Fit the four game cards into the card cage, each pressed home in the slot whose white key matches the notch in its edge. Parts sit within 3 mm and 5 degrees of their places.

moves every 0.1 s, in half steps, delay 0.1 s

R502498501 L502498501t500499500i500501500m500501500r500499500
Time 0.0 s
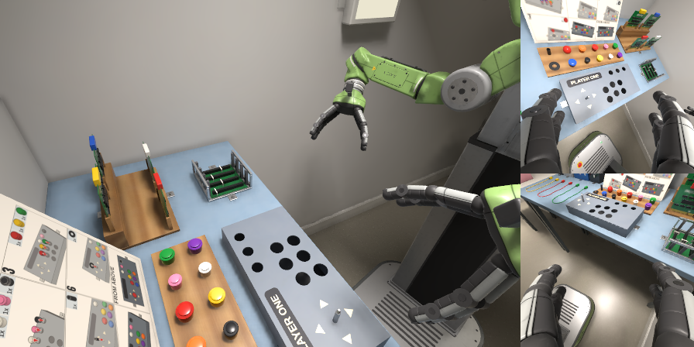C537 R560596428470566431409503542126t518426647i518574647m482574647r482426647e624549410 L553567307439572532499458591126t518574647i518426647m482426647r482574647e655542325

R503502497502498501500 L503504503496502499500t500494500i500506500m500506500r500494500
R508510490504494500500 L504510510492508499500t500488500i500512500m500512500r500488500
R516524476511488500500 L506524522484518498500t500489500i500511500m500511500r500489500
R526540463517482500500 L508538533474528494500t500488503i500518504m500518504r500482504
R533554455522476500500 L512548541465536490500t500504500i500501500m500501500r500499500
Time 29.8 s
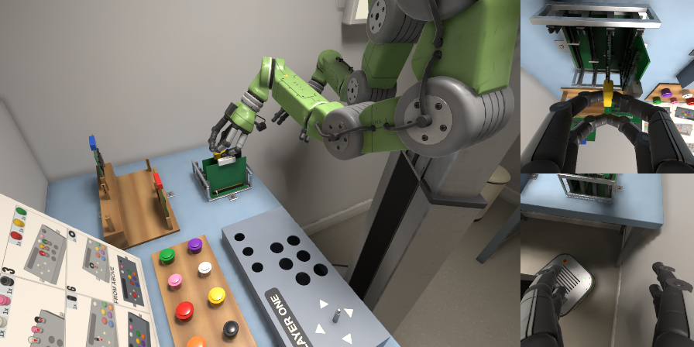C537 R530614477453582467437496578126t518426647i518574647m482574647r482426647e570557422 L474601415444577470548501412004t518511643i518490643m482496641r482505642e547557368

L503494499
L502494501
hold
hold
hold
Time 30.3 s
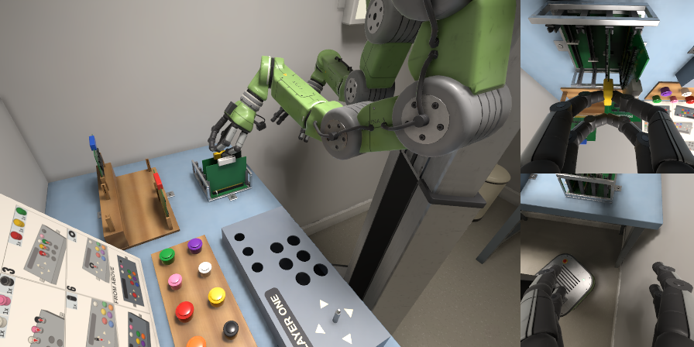C537 R530614477453582467437496578126t518426647i518574647m482574647r482426647e570557422 L474601415444577469548500412004t519511643i518490643m482496641r482505642e548557367

Lt500480490i500528484m500524485r500476485
Lt499500500i500501500m500501500r500499500
Lt500501500i500499500m500499500r500501500
Lt500501499i500499500
Lm500500499r500500499
hold
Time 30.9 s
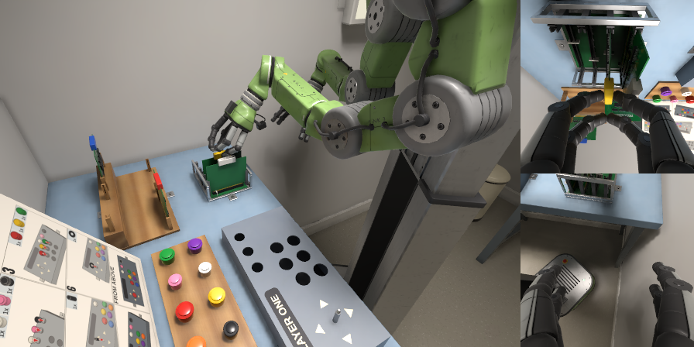C537 R530614477453582467437496578126t518426647i518574647m482574647r482426647e570557422 L474600415444577470548500412010t519514644i518488644m482493642r482507643e548557368

L500496496500502500500
L497492490500508500500t500498499
L490486483500518500500i500501499
L481484473500530500500
L472484461500540500500
L468486455498546499500t500498500i500502499
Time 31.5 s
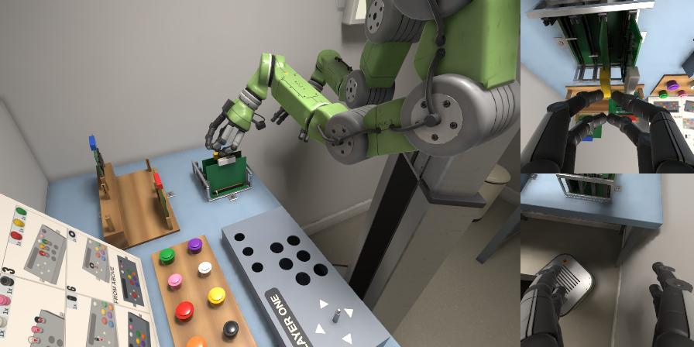C537 R530614477453582467437496578126t518426647i518574647m482574647r482426647e570557422 L471598413441577477537500407009t519513643i518487644m482493642r482507642e550558363

L465486452498550499500t500501500i500501498m500499500r500501500
L465484454500552500500t500504502i500497501m500493502r500507502
L466484456499552502500t500507502i500493502m500490503r500510503
L466486456497552501500t500506502i500494502m500490503r500510503
L465490458497552501500t500504502i500495502m500493503r500507503
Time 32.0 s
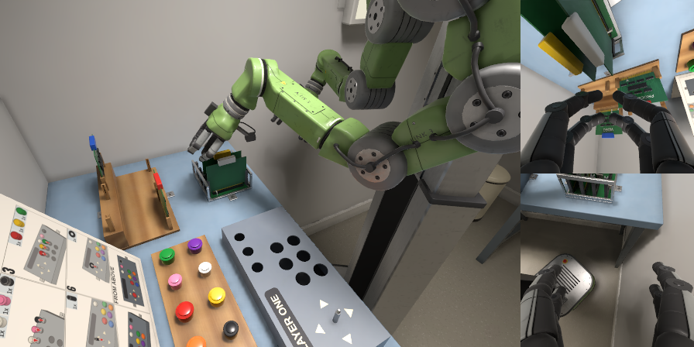C537 R530614477453582467437496578126t518426647i518574647m482574647r482426647e570557422 L462594402437578503494500400015t519516645i518484644m482488644r482513644e558559350

L465490458497552501500m500495502
L465490458497552501500t500502501r500503501
L466490456498554499500
L463492457498554499500
L463494457498552499500
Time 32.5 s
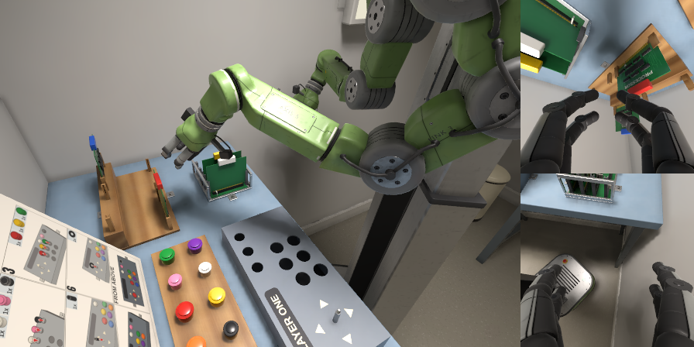C537 R530614477453582467437496578126t518426647i518574647m482574647r482426647e570557422 L453592392445578530451499413025t519521647i518480646m482480647r482520647e558559349

L466496461497550501500
L468498466497548501500
L472500472498542499500
L477502476500534500500i500499500
L483506484500524500500
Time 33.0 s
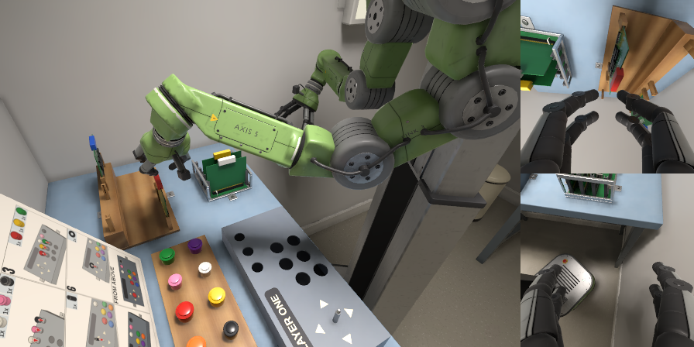C537 R530614477453582467437496578126t518426647i518574647m482574647r482426647e570557422 L444591384462579549419498441025t519521647i518480646m482480647r482521647e543558350

L490510494498514499500
L496508499498506499500
L500504500
hold
hold
